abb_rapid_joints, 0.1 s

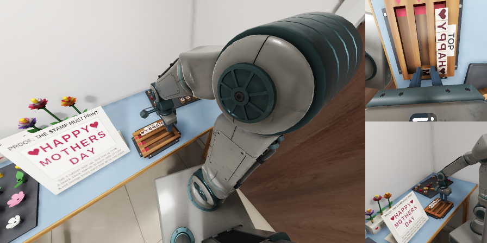R joints -18 -3 0 133 0 49 -89, 354 99 34, 0 1 -100, 95 30 0, 23. Torso joints 325. Camera -4 129 530, 59 -18 -79, -28 -96 0
MoveAbsJ [-18.3,-2.6,0.1,133.3,0.5,49.4,-89.3], vmax, fine, tool0;
g_MoveTo 22.8;
Set_torso [325.5];

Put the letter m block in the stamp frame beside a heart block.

MoveAbsJ [-18.3,-2.4,0.1,133.4,0.5,49.1,-89.8], vmax, fine, tool0;
g_MoveTo 0.0;
